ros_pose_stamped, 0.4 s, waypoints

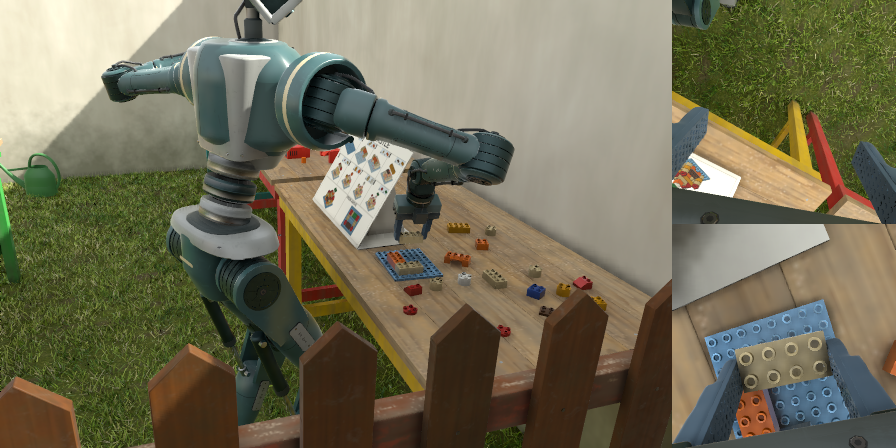R 408 -127 72, 17 32 -93, 87 -50 -1, 63. L 199 431 283, 0 0 -100, -1 100 0, 110. Base. Camera -615 -1077 653, 58 72 -37, 78 -62 2
right_pose: {position: {x: 0.4080, y: -0.1272, z: 0.0721}, orientation: {x: -0.851, y: -0.492, z: -0.157, w: 0.095}}
right_gripper: {position: 0.0626}
left_pose: {position: {x: 0.1990, y: 0.4315, z: 0.2825}, orientation: {x: 0.004, y: -1.000, z: -0.001, w: 0.001}}
left_gripper: {position: 0.1100}
base: {forward: 0.0000, left: 0.0000, turn_left: 0.000}

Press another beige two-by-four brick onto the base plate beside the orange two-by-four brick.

right_pose: {position: {x: 0.3830, y: -0.1073, z: 0.0601}, orientation: {x: -0.827, y: -0.528, z: -0.162, w: 0.107}}
right_gripper: {position: 0.0527}
left_pose: {position: {x: 0.1992, y: 0.4315, z: 0.2835}, orientation: {x: 0.000, y: -1.000, z: 0.000, w: 0.000}}
base: {forward: -0.0003, left: 0.0001, turn_left: 0.000}
